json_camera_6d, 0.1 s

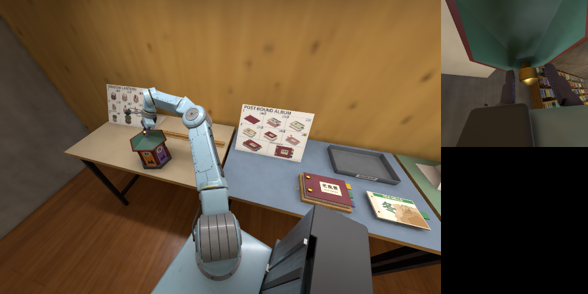R -420 -93 849, -39 80 45, 51 59 -62, 46. Camera 738, 0 -72 -69
{"arm": {"position": [-0.420, -0.093, 0.849], "rotation": [0.766, 0.019, 0.642, 0.508, 0.595, -0.623], "gripper": 0.046}}

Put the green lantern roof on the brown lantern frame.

{"arm": {"position": [-0.408, -0.123, 0.831], "rotation": [0.767, 0.019, 0.642, 0.507, 0.595, -0.623], "gripper": 0.046}}
